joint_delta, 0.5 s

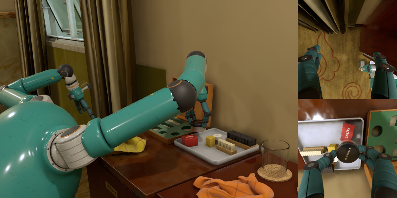R joints 143 58 -86 75 110 -99 -43, 603 -148 90, 0 0 -100, -2 100 0, 50, tips 0 -34 145, 12 33 146, -12 33 146. L joints 146 141 -87 139 -79 88 -60, 358 421 42, 33 0 -94, 1 -100 0, 126, tips 0 75 145, 12 -74 147, -12 -74 147. Torso joints 240. Base. Camera -139 -1131 520, 46 85 -26, 87 -50 -7

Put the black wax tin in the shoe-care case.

R510361490361501506498485t500514497i500489498m500488498 L499500498500499498500500 T501 B500500500
